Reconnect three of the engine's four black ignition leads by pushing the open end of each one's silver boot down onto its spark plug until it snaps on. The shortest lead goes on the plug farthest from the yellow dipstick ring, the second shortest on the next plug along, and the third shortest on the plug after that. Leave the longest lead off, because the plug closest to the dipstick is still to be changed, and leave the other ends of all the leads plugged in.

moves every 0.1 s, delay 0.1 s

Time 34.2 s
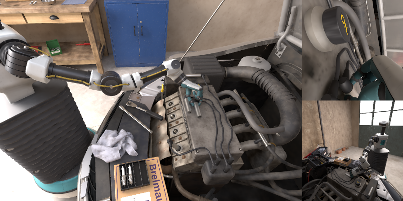C545 R559659400513579439598481496005t514533623i518563625m506544563r490541557l478541552e454618396

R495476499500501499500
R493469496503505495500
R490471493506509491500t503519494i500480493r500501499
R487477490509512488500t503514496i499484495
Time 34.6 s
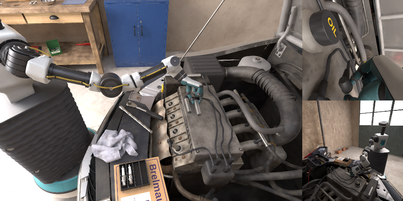C545 R558652400514579441597478492006t514533623i518563625m506545563r490542556l478542551e454620392

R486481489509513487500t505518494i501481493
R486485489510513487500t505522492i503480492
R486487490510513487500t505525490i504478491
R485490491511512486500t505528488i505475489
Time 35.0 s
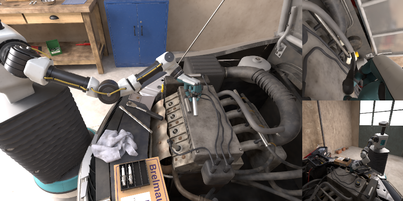C545 R553646396519584449589464473007t515532624i515562625m507545562r490543556l478542551e452624385

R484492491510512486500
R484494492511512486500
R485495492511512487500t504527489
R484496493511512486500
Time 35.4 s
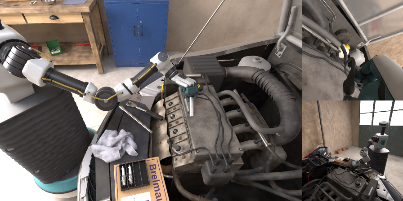C545 R548643394528586457576453454006t515532624i515562625m507545562r490543556l478542551e449628378

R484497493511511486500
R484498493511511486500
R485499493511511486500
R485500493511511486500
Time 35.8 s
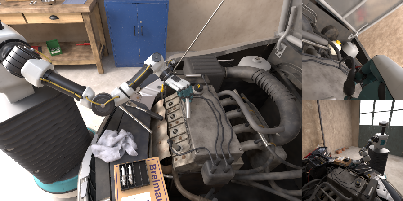C545 R543643391538586465559448438006t513532624i515562625m507545562r490543556l478542551e447630372

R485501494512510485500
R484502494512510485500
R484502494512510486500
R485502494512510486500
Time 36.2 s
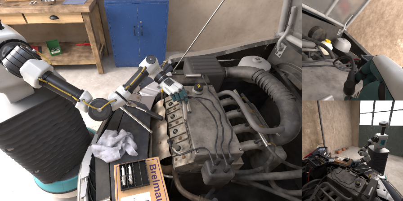C545 R538644390551581472539449423006t512532624i515562625m507545562r490543556l478542551e444631366

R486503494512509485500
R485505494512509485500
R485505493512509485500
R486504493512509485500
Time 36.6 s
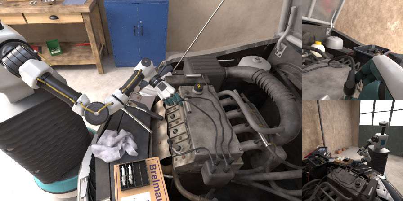C545 R533646388564574477520456413006t512532624i515562625m507545562r490543556l478542551e442632361

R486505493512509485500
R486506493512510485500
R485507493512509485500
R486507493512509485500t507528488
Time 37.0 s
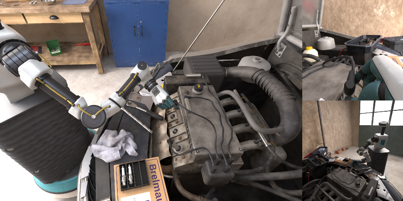C545 R529648385575563480501468405006t512532624i516562625m507545562r490543556l478542551e439634358

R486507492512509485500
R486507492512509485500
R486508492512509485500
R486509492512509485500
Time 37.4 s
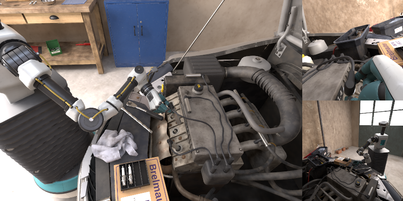C545 R524651382584550479485484402006t512532624i516562625m507545562r490543556l478542551e437635355

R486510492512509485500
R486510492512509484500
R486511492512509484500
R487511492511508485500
